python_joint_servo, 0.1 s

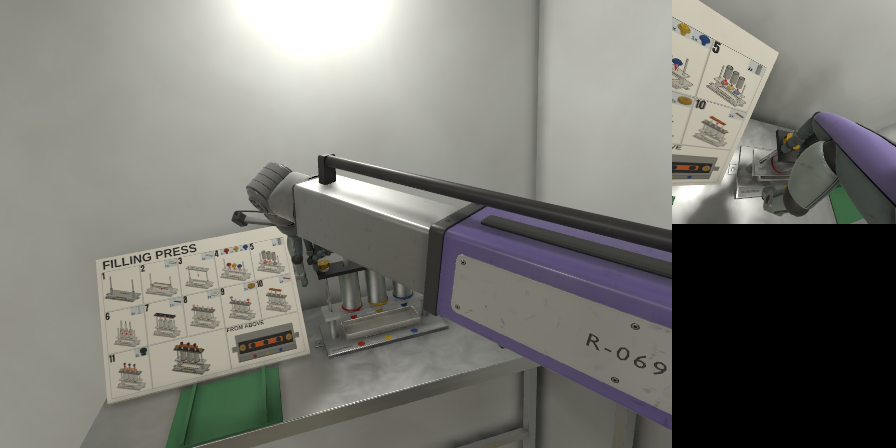R joints -34 99 195 -33 -82 62, 708 336 1059, 0 0 -100, 88 -47 0, 30, tips 15 13 122, 16 78 123, 7 36 87, -9 32 78, -18 32 70. Torso joints 650. Base. Camera 9 356 1366, 95 -12 -29, -16 -98 -14
arm.servo_j([-0.596, 1.736, 0.195, -0.570, -1.423, 1.077])
arm.gripper.move(0.030)
arm.move_thumb(0.015, 0.013, 0.122)
arm.move_index(0.016, 0.078, 0.123)
arm.move_middle(0.007, 0.036, 0.087)
arm.move_ring(-0.009, 0.032, 0.078)
arm.move_little(-0.018, 0.032, 0.070)
torso.move(0.650)
base.move(0.000, 0.000, 0.000)

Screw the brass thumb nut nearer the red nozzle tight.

arm.servo_j([-0.581, 1.732, 0.209, -0.562, -1.409, 1.063])
arm.gripper.move(0.031)
arm.move_thumb(0.016, 0.013, 0.122)
arm.move_index(0.016, 0.082, 0.123)
arm.move_middle(0.006, 0.036, 0.087)
arm.move_ring(-0.009, 0.031, 0.077)
arm.move_little(-0.018, 0.033, 0.070)
